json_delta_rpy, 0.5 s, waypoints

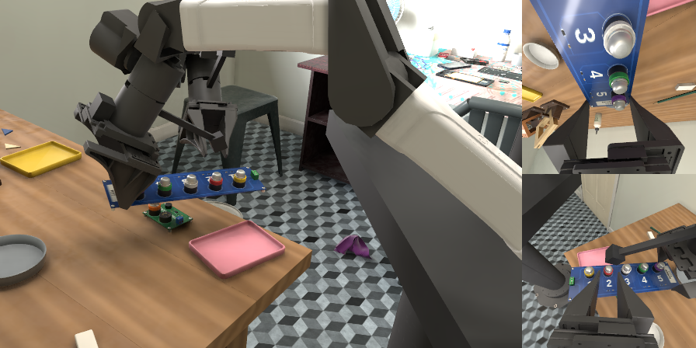R 428 -51 912, -11 76 -64, 98 20 8, 30. L 560 14 874, 51 11 -85, -36 93 -10, 69. Camera 427 623 1212, -10 -89 -45, -99 7 8

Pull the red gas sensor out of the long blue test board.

{"right": {"position": {"x": -3.4, "y": 23.3, "z": -16.7}, "rotation": {"roll": -0.8, "pitch": 0.5, "yaw": 0.3}}, "left": {"position": {"x": -0.1, "y": 0.1, "z": -0.1}, "grip": 0.79}}
